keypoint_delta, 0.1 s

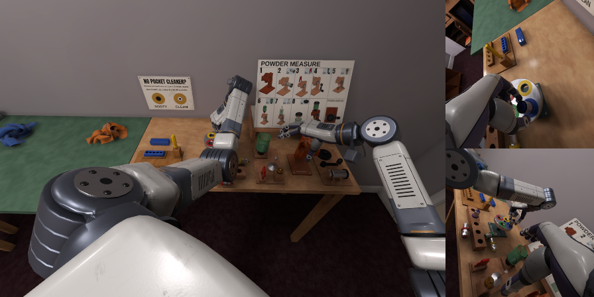R 241 429 412, -26 94 22, -71 -34 62, 96, tips 15 -12 123, 21 106 124, 4 106 125, -13 107 122, -28 104 102. L -2 537 632, 18 98 8, 96 -20 19, 18, tips 15 -23 124, 15 -71 126, 6 -42 71, -10 -40 63, -22 -39 57. Base. Head 42 47. Camera 1485, 0 73 69, 100 0 0

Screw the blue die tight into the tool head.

R499500500 L498502504498501492507499492t500500500i500501500m500500502r500500501l500500502 B500500500 E499500
